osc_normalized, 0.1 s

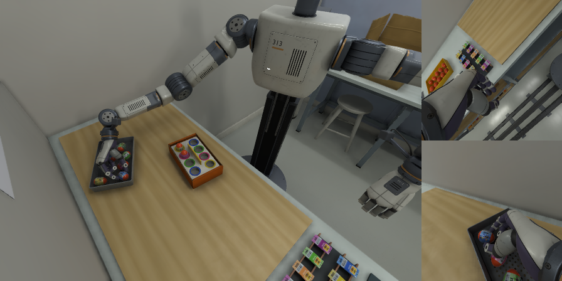R 685 -397 35, 4 66 -75, 100 -6 0, 15, tips 15 25 124, 16 66 125, 7 44 72, -10 40 64, -21 39 57. L 392 399 138, -27 16 -95, -82 48 31, 18, tips 15 -30 124, 21 -63 126, 4 -63 125, -13 -64 122, -28 -66 109. Base. Camera 897 130 688, -61 -35 -71, -52 86 2

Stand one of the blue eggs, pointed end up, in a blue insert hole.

[-0.003, 0.005, 0.093, 0.000, 0.000, 0.000, 1.00, 0.000, 0.000, 0.000, 0.000, 0.000, 0.000, 0.000, 0.000, 0.000, 0.000, 0.000, 0.000, -0.003, 0.001, -0.010, 0.000, 0.000, 0.000, 0.000, 0.000, 0.000, 0.62, 0.000, 0.000, 0.000, 0.000, 0.000, 0.000, 0.000, 0.000, 0.000, 0.000, 0.000, 0.000, 0.000, 0.000, 0.000, 0.000, 0.000, 0.000]
